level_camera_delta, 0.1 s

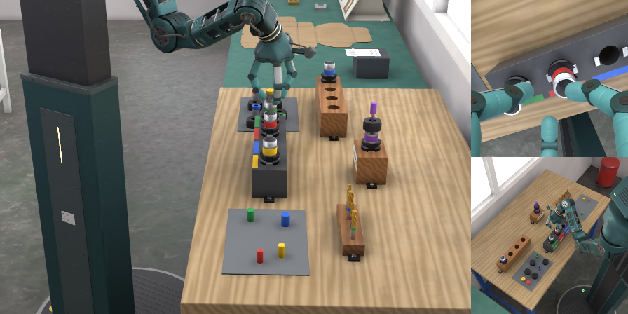R 88 682 1812, 0 100 -1, -80 -1 -60, 38, tips 0 -27 151, 24 14 151, -24 14 152. Base. Camera 849, 0 42 91, 100 1 0

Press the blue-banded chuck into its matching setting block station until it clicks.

R521490543500500500505t500497501i502501501m498501501 B500500500
